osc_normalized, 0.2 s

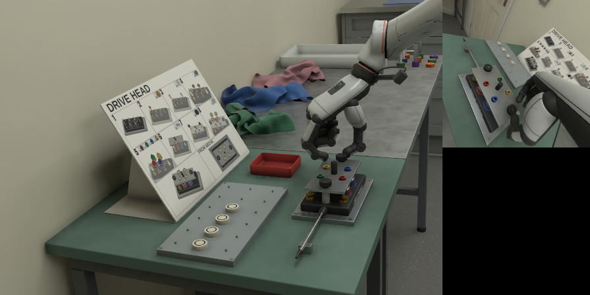R 389 -420 68, -1 -1 -100, 97 23 -1, 19, tips 21 37 155, 24 92 156, 9 62 105, -14 57 93, -30 55 84. Base. Camera 443 875 599, 15 -93 -35, -99 -12 -9

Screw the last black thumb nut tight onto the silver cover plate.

[-0.020, 0.067, -0.001, 0.000, 0.000, 0.000, 0.78, 0.008, 0.012, -0.002, 0.000, 0.000, 0.000, 0.000, 0.000, 0.000, 0.000, 0.000, 0.000, 0.000, 0.000, 0.000, 0.000, 0.000, 0.000]
